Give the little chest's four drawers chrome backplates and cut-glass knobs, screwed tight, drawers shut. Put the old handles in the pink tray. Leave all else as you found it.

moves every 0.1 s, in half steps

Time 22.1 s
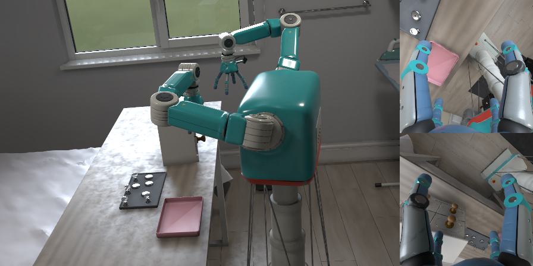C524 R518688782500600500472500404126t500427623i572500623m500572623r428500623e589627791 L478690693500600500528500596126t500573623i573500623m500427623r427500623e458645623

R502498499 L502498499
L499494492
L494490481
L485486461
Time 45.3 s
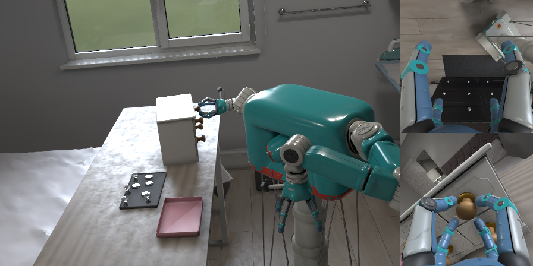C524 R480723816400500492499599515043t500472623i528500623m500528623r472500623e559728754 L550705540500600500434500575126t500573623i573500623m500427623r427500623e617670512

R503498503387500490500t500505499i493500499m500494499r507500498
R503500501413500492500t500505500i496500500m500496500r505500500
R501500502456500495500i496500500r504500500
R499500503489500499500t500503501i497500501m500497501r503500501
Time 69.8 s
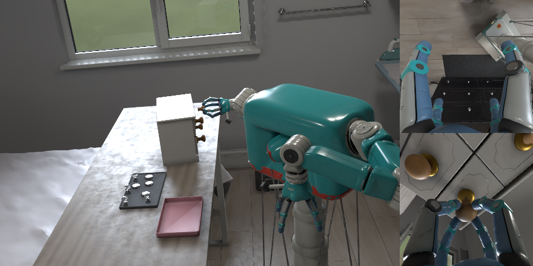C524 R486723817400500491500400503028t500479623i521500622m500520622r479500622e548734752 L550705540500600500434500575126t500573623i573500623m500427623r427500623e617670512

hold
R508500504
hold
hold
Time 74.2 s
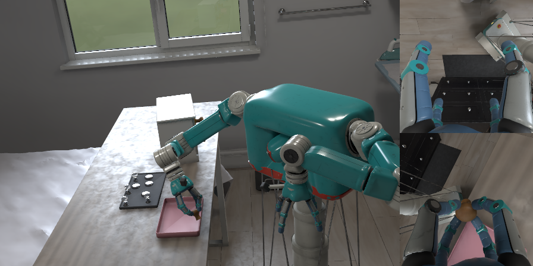C524 R472738609536585461420549535028t500479622i520500622m500520622r479500622e461715701 L550705539500600500434500575126t500573623i573500623m500427623r427500623e617670512

R480538555557534528500i489498495r510498496
R479532566554536529500i490498496r510498496
R482524569545536529500i490498496r510498496
R486518566536534528500i489498496r510498496
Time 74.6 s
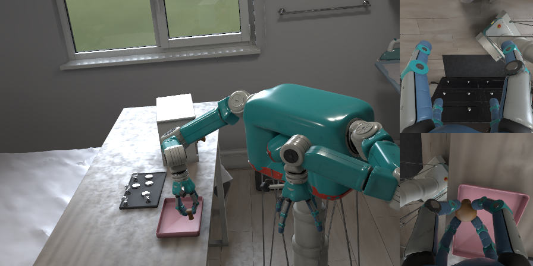C524 R468745621512598487426518565028t500479622i520500622m500520622r479500622e458709700 L550705539500600500434500575126t500573623i573500623m500427623r427500623e617670512

R491510551526526521500i489498496r510498496e492484494
R497504535517516513500i489498495r510498496e489476491
R499500517509508508500i489498495r510498496e491482490
Ri489498495r510498496
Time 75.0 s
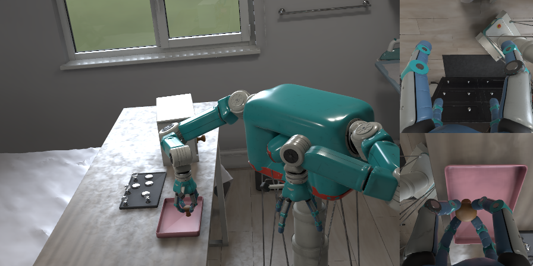C524 R465747630499600500435499576028t500479622i520500622m500520622r479500622e456705702 L550705539500600500434500575126t500573623i573500623m500427623r427500623e617670512

Ri490498496r510498496
Ri490498496r510498496
Ri489498496r510498496
Ri489498496r510498496
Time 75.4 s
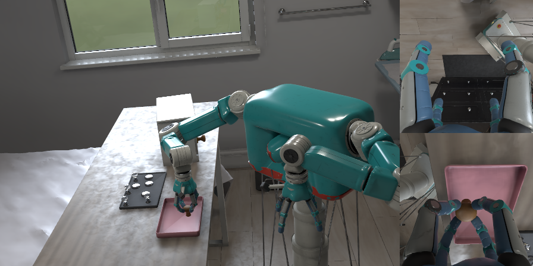C524 R466747630500600500435500576028t500479622i520500622m500520622r479500622e456705702 L550705539500600500434500575126t500573623i573500623m500427623r427500623e617670512

R504496501i489498495r510498496
Ri489498495r510498496
R504496501i489498495r510498496
Ri489498496r510498496
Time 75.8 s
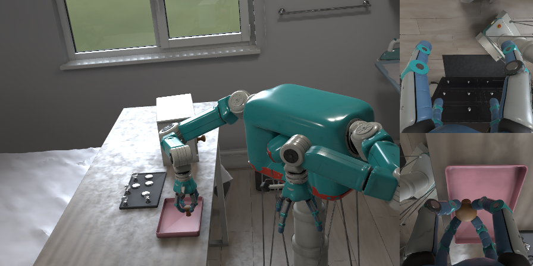C524 R466746629500600500435500576028t500479622i520500622m500520622r479500622e456705702 L550705539500600500434500575126t500573623i573500623m500427623r427500623e617670512

Ri490498496r510498496
Ri490498496r510497496
R504500501i489497495r510497496
R504506501i489497495r510497496
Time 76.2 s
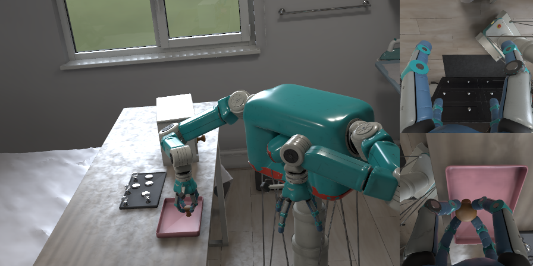C524 R466747629500600500435500576028t500479622i520500622m500520622r479500622e456705701 L550705539500600500434500575126t500573623i573500623m500427623r427500623e617670512

R507516502i489497495r510497496
R509524503i489497496r510497496
R507528502i490497496m499488495r510497496
R505528503i490497496r510497496
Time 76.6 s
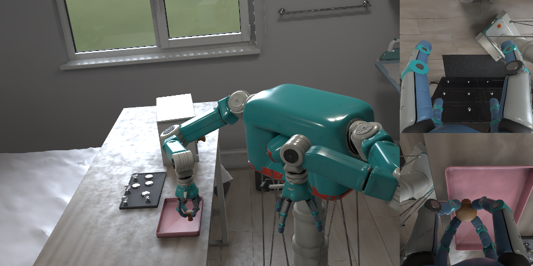C524 R467753629500600500435500576028t500479622i520500622m500520622r479500622e457707702 L550705539500600500434500575126t500573623i573500623m500427623r427500623e617670512

R505524503i489497495r510497496
R503516501i489497495r510497496
R503508501i489497495r510497495
Ri490497495r510497495
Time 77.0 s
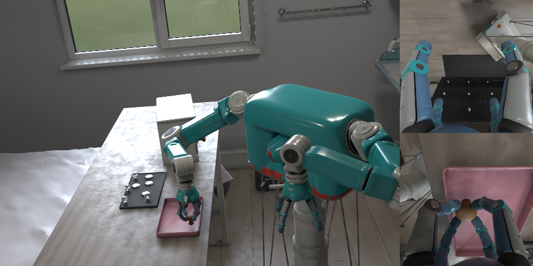C524 R467756630500600500435500576028t500479622i520500622m500520622r479500622e458709702 L550705539500600500434500575126t500573623i573500623m500427623r427500623e617670512

Ri490497496r510497496
Ri489497495r510497496
Ri489497495r510497496
R503498501i489497496r510497496
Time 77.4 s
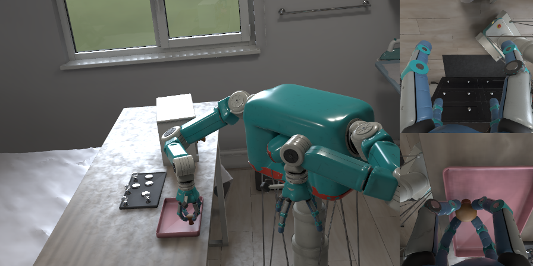C524 R467756629500600500435500576028t500479622i520500622m500520622r479500622e458710702 L550705539500600500434500575126t500573623i573500623m500427623r427500623e617670512

R503502501i490497496r510497496
R503506501i490497496r510497496
R503508501i489497495r510497496
R503508501i489497495r510497496
